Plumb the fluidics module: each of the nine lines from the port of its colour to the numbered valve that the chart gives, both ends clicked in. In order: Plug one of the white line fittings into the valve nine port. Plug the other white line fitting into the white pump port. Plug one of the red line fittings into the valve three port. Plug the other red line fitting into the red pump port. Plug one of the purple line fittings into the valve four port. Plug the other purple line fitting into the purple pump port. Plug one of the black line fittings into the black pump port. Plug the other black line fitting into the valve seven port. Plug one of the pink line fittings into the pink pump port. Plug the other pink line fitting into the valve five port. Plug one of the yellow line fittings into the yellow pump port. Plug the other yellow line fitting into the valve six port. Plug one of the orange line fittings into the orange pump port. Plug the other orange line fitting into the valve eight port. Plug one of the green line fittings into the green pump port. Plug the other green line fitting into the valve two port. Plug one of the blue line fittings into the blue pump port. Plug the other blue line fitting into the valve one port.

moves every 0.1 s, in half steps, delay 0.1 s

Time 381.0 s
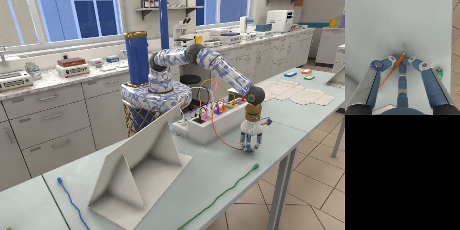C526 R577648461500600500481500402008t500483651i507505647m493505647e525550512

Rt500524487i499496499m501497499
Rt500520488i499491498m501492498
Rt500516489i498484497m501485497
Rt500512490i495482495m503483495
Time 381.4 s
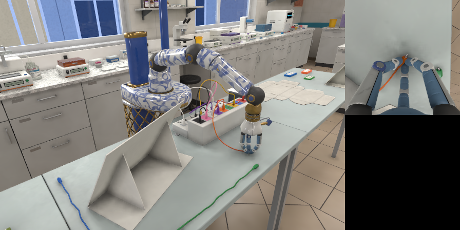C526 R577648461500600500481500402007t500492647i508511648m493511648e525550512

R498496502500502500500t500511490i494482494m505482494
R494480501502508500500e488486498
R485454495500520500500
R474426489500532500500
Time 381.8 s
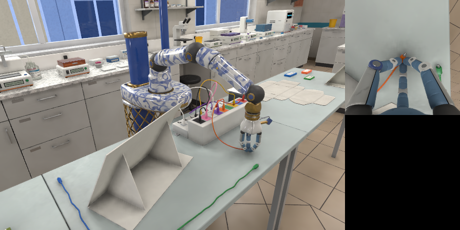C526 R576645461499600500477500403004t500489645i507506648m493506648e524548512

R460402484500544500500
R449390479502554500500
R442384476502562500500
R438386475500564500500
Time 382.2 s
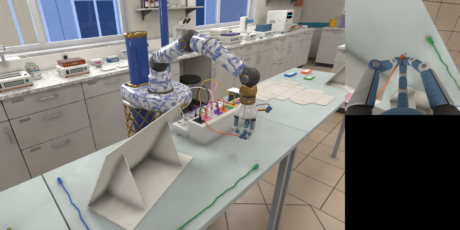C526 R567624457500600500445500416003t500489644i507506648m493506648e518535514

R434398472500564500500
R430418471502564500500
R431462470502564502500
R435508470502564502500
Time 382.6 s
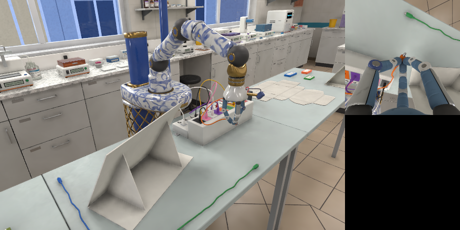C526 R553605451500600500413500451003t500489644i507506648m493506648e511523518

R448560477500564500500e485512483
R462600484500562500500
R477622491500556500500
R487630493500550500500
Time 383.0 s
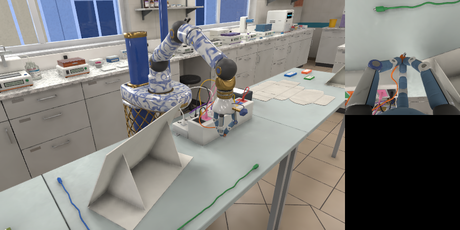C526 R543619447500600500400500495003t500489644i507506648m493506648e508525515

R493620496500536500500
R496602499498522500500
R500574500498512500500
R500548500
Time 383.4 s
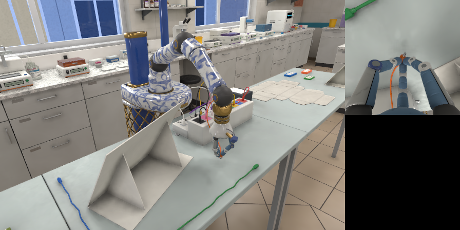C526 R542643446500600501402499519003t500489644i507506648m493506648e511537510

R500522500
hold
hold
hold
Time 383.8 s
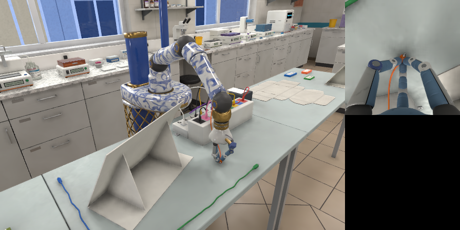C526 R541647447500600500402499520003t500489644i507506648m493506648e512540508

Rt500495501i506504500m496502500
Rt500489499i507504500m493504500
Rt500491498i507504500
Rt500491497i505503500
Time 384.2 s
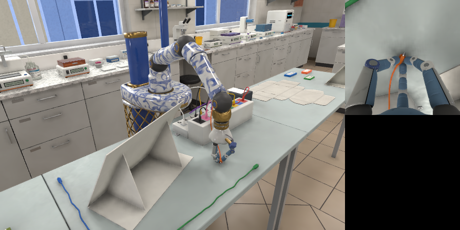C526 R542647446500600500402500519014t500482644i511508647m489508647e512540508

Rt500484501i501500500m499500500
Rt500480503m501499500
Rt500483503
Rt500491502i499499500
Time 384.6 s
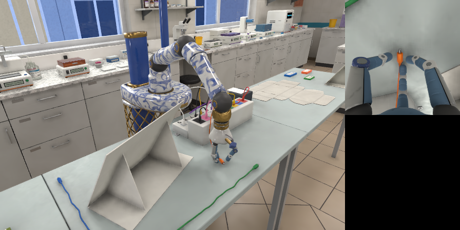C526 R542647446500600500402500519030t500463645i514509647m487509648e512540508

Rm500499499
Ri500499499
hold
hold
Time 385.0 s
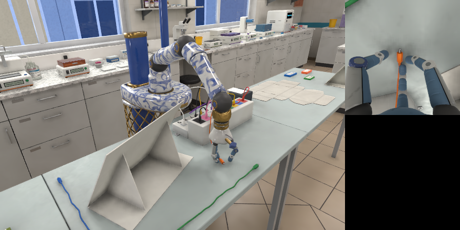C526 R542647446500600500402500519032t500458646i513508647m487508647e512540508

R500488500t500499500
R500470500
R502446500
R502426500
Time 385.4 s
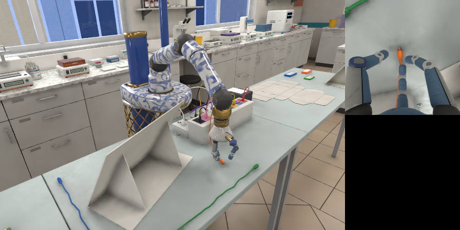C526 R542643446500600500402500519033t500457646i513508647m487508647e512539509

R500408500e486452518
R500396500e483450521
R500388500e485454523
R500388502e489460522
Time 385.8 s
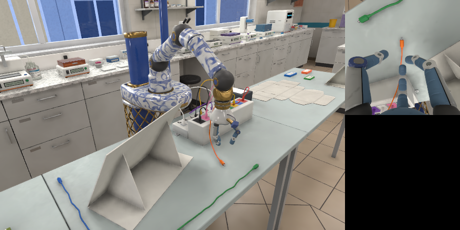C526 R542623446500600500402500519033t500457646i513508647m487508647e510529513

R500388502e490464520
R500388500e490470518
R502388500e493478515
R502390500
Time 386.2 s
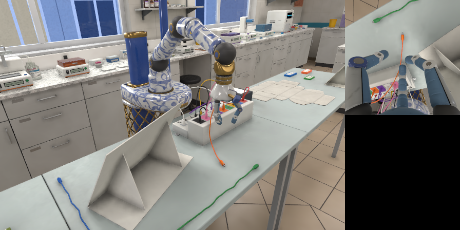C526 R542599446500600500402500520033t500457646i513508647m487508647e507521518

R500402502
R500418500
R500440500
R500462500498500500500
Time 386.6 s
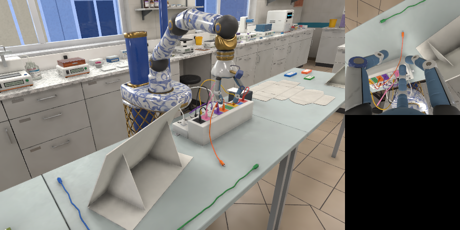C526 R542580446500600500402500520033t500457646i513508647m487508647e507518520

R500482500
hold
hold
hold
